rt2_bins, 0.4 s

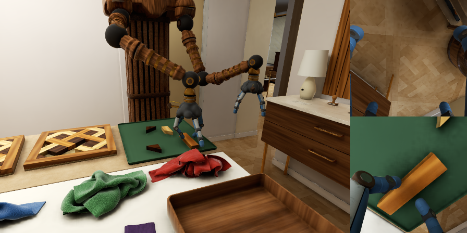R 740 -71 47, 0 0 -100, 9 100 0, 44, tips 0 -32 178, 146 0 157, 0 32 178, -146 0 158. L 680 393 117, 0 0 -100, 0 -100 0, 195, tips 0 110 179, 110 0 179, 0 -110 179, -110 0 179. Base. Camera 1557 -540 466, -85 41 -32, 43 90 1

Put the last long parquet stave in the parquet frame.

0 128 128 117 128 128 128 196 128 127 129 128 128 128 128 129 129 127 128 127 128 128 128 128 128 128 0 128 128 128 128 128 128 128 128 128 128 128 128 128 128 128
